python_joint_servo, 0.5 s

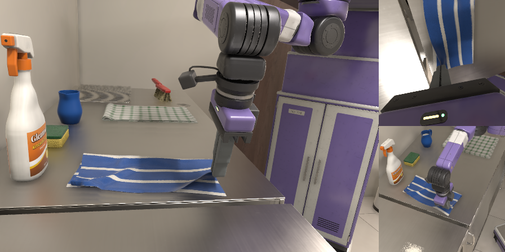R joints 34 99 -105 80 -78 91 -90, 864 -18 950, -17 -17 -97, -70 -68 24, 2. Torso joints 407. Camera 1330 208 1182, -81 -52 -28, -56 83 8
arm.servo_j([0.587, 1.723, -1.836, 1.405, -1.370, 1.582, -1.567])
arm.gripper.move(0.002)
torso.move(0.407)

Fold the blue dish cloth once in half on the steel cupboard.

arm.servo_j([0.571, 1.688, -1.858, 1.404, -1.396, 1.551, -1.548])
arm.gripper.move(0.003)
